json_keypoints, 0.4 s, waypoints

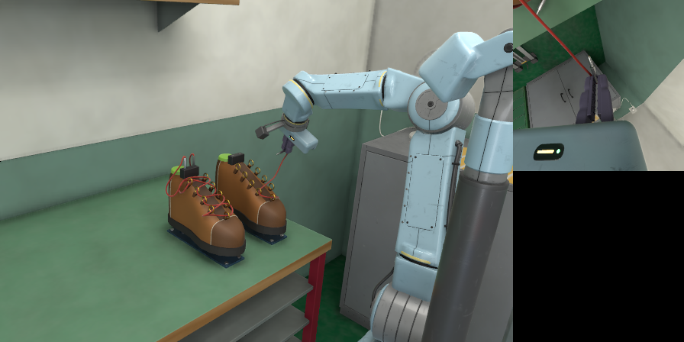R 523 -162 210, 43 -28 -86, 90 0 44, 5. Base. Camera -193 708 563, 64 -68 -36, -71 -70 5
{"arm": {"points": [472.2, -128.0, 313.6, 512.4, -161.9, 205.1, 534.4, -161.8, 215.9]}, "base": [0.0, 0.0, 0.000]}

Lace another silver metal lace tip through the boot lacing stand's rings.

{"arm": {"points": [452.0, -79.5, 268.3, 497.9, -119.4, 164.4, 515.4, -119.3, 174.0]}, "base": [0.0, -0.2, 0.000]}
